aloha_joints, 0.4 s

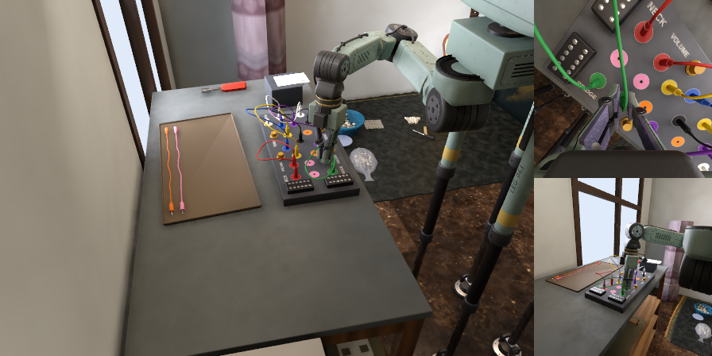R joints 96 92 -75 141 104 -93 1, 508 -114 55, 6 7 -100, 70 -71 -1, 10. Torso joints 579. Base. Camera 782 781 728, -10 -77 -63, -98 17 -5
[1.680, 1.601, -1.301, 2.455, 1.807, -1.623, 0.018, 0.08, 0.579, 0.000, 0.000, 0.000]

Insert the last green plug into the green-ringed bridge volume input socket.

[1.681, 1.601, -1.294, 2.456, 1.811, -1.627, 0.018, 0.21, 0.579, 0.000, 0.000, 0.000]
